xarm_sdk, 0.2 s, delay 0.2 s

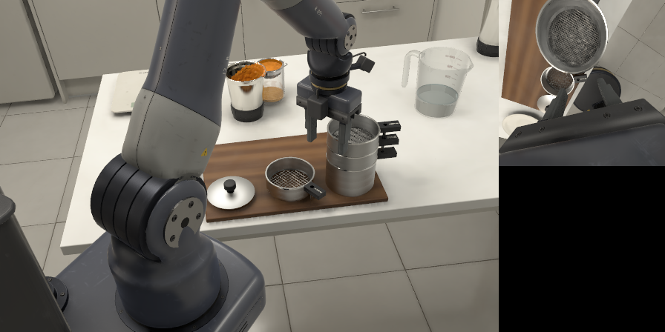R 479 -43 167, 0 -1 -100, -14 -99 1, 60. Base. Camera -249 -374 769, 63 45 -64, 54 -84 -6
arm.set_servo_cartesian([479.0, -43.5, 166.9, 179.5, -0.1, -8.2])
arm.set_gripper_position(464)
base.move(0.0, 0.0, 0.0)

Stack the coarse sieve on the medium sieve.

arm.set_servo_cartesian([457.3, -28.8, 117.3, 179.7, 0.1, -19.1])
